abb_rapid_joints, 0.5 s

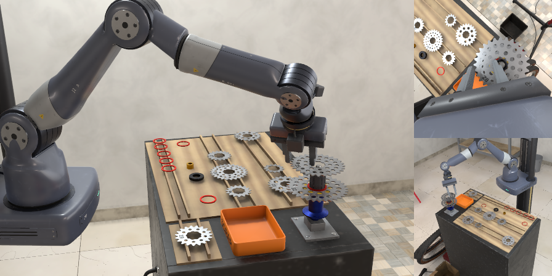R joints 13 53 52 31 75 87, 670 -24 175, 15 48 -86, 95 -30 0, 43. Torso joints 583. Base. Camera 508 -1065 624, -4 93 -36, 100 4 -1
MoveAbsJ [12.8,53.0,51.5,31.2,75.3,86.7], vmax, fine, tool0;
g_MoveTo 42.6;
Set_torso [583.2];
Set_base [0.0,0.0,0.0];

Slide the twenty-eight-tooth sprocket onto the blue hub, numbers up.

MoveAbsJ [12.9,53.1,52.5,31.3,74.2,86.6], vmax, fine, tool0;
g_MoveTo 32.8;
Set_base [0.0,0.1,0.0];
